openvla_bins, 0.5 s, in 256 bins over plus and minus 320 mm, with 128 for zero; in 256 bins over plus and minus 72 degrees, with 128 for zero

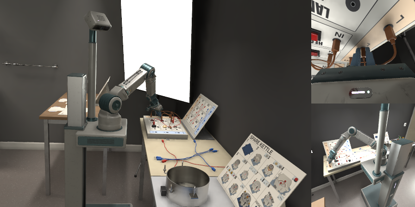R 36 103 2280, 33 74 59, -70 -23 68, 13. Base. Camera 683, 7 -97 -23

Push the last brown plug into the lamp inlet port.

127 124 126 128 128 128 62 128 128 128
